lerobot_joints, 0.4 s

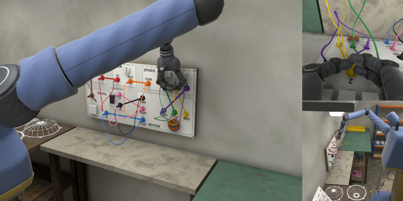R joints 126 45 -120 103 -70 8 53, 843 -326 1156, 31 0 -95, -5 100 -2, 0, tips 0 -12 159, 15 2 160, -15 12 162. Torso joints 705. Base. Camera -397 -933 1526, 83 48 -29, 50 -87 -1
{"j1.pos": 126.1, "j2.pos": 45.4, "j3.pos": -120.4, "j4.pos": 103.3, "j5.pos": -70.5, "j6.pos": 8.0, "j7.pos": 53.0, "grip.pos": 0, "thumb_x.pos": 0.0, "thumb_y.pos": -11.9, "thumb_z.pos": 159.3, "index_x.pos": 15.2, "index_y.pos": 2.2, "index_z.pos": 159.9, "middle_x.pos": -15.2, "middle_y.pos": 12.3, "middle_z.pos": 161.7, "t1.pos": 704.7, "forward.pos": 0.0, "left.pos": 0.0, "turn_left.pos": 0.0}

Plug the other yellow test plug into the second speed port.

{"j1.pos": 125.9, "j2.pos": 45.3, "j3.pos": -120.3, "j4.pos": 103.1, "j5.pos": -70.2, "j6.pos": 7.6, "j7.pos": 53.2, "grip.pos": 0, "thumb_x.pos": 0.0, "thumb_y.pos": 10.1, "thumb_z.pos": 142.3, "index_x.pos": 15.2, "index_y.pos": -13.8, "index_z.pos": 147.8, "middle_x.pos": -15.2, "middle_y.pos": -8.8, "middle_z.pos": 147.7, "t1.pos": 705.0, "forward.pos": 0.1, "left.pos": 0.0, "turn_left.pos": 0.0}
